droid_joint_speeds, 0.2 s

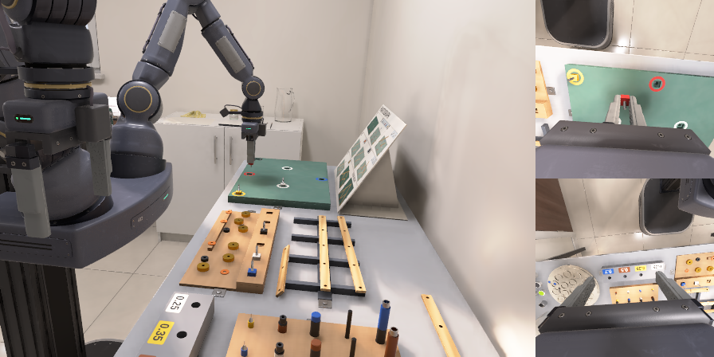R joints 16 -10 -15 113 -21 67 -25, 268 -420 255, 0 0 -100, 0 100 0, 110. L joints 18 17 -13 119 -22 37 -13, 336 383 101, 0 0 -100, -2 100 0, 15. Torso joints 530. Base. Camera 538 -801 430, -12 94 -31, 99 13 4

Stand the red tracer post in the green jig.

[0.00, 0.00, 0.00, 0.00, 0.00, 0.00, 0.00, 0.00, 0.64, 0.09, -0.03, -0.31, 0.28, 0.00, -0.88, 1.00, 0.000, 0.000, 0.000, 0.00]
